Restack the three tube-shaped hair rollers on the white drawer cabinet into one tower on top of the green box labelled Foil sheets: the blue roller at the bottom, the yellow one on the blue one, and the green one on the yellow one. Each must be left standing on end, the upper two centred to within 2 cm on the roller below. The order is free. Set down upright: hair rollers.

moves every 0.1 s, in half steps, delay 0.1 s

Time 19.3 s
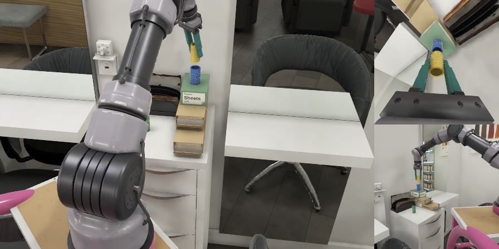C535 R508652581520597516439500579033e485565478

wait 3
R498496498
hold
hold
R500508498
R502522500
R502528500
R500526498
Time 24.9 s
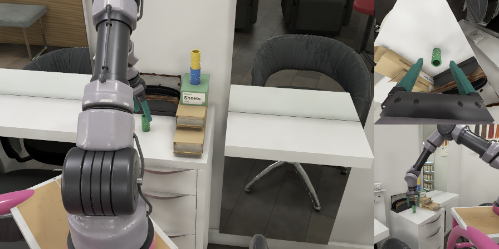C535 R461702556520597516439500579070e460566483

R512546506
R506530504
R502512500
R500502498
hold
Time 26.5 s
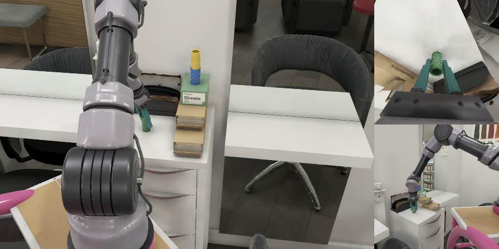C535 R464711558520597516439500579029e460574487

R500480500
R500458500
R504430502
R512410504
R520396509
R528394513e533454463
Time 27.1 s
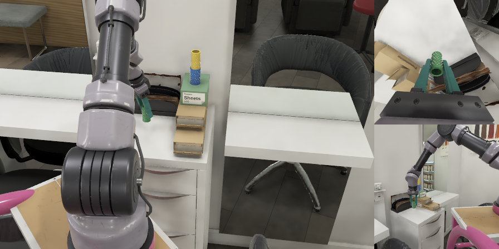C535 R465698559520597516439499579029e462565482

R534394517e535462467
R541396521e531468469
R547400523e527474473
R551404527e525480479
R555406529e526488483
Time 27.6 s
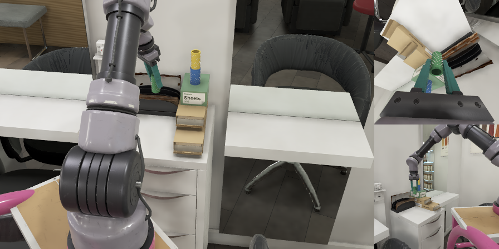C535 R476668565520597516439499579029e472554472

R555408529e524492489
R559410530e524498493
R563414532e524506501
R567422534
R567432534500500498500
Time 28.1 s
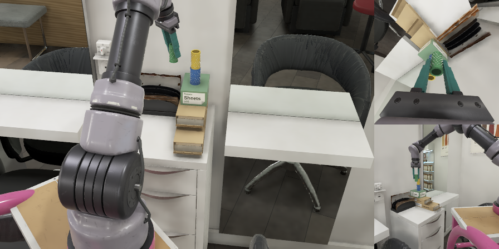C535 R491646572520597516439499579029e477553470

R563452532
R555474529
R539492519
R522502511
R510504506
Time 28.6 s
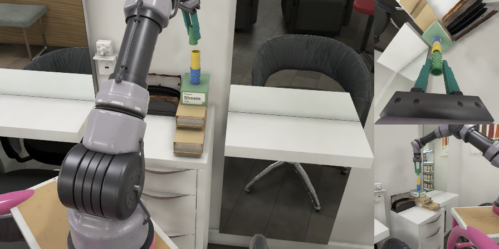C535 R506636581520597516439500579029e483560475

hold
hold
hold
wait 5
R498510498
R500522500
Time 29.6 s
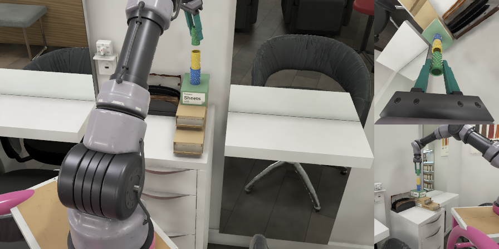C535 R508637582521596516439500579029e483561476

R502528500
R500524498
R498520496
R500512498
R500504498
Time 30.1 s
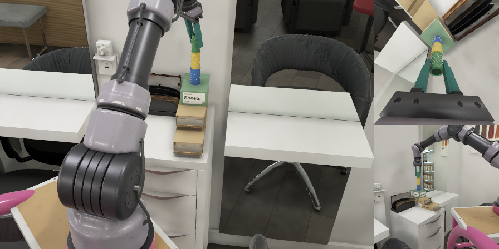C535 R508644582521596516439500579029e484563477

hold
hold
R498498498
hold
hold
R500498498
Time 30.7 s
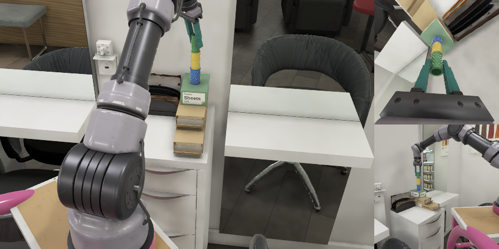C535 R508644582521597516439500579029e484563477

R500498498500500500540
R500498498500500500540
R498498498500500500540
R498498498500500500536
hold
R500496498
hold
R490494490
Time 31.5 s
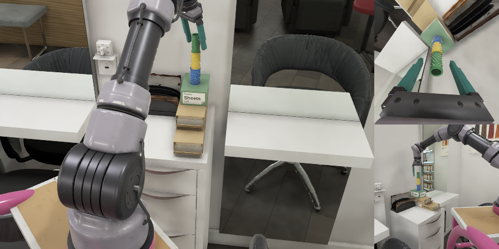C535 R508644582521597516439500579070e484563477

R477490481
R455480465
R439470452
R428462444
R428460442
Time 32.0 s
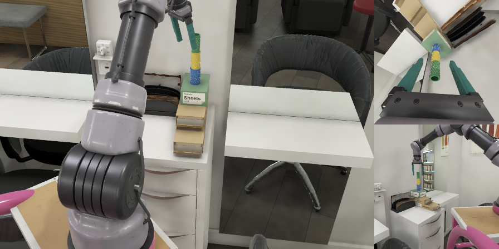C535 R498639574521597516439500579070e480555471

R435466448
R445472455
R461480469
R473484479
R488492488
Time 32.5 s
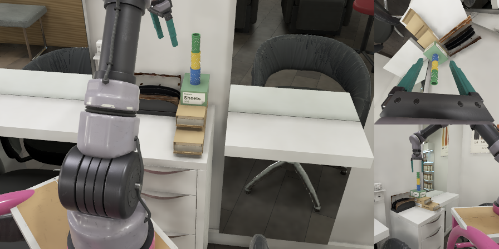C535 R483632563521596516439500579070e473543460

R494496494
hold
hold
hold
hold
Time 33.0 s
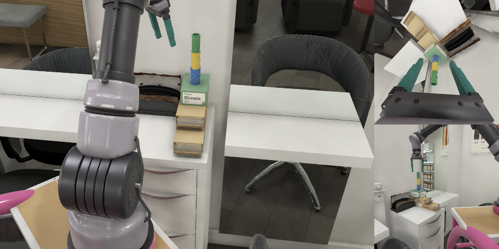C535 R482632562521597516439500579070e472542459

hold
hold
hold
hold
hold
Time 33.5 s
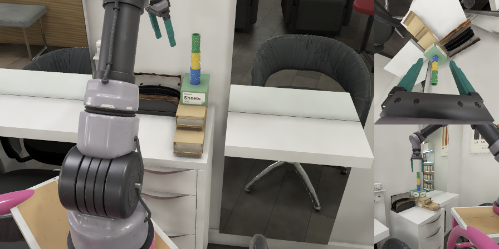C535 R482632562521597516439500579070e472542459

done
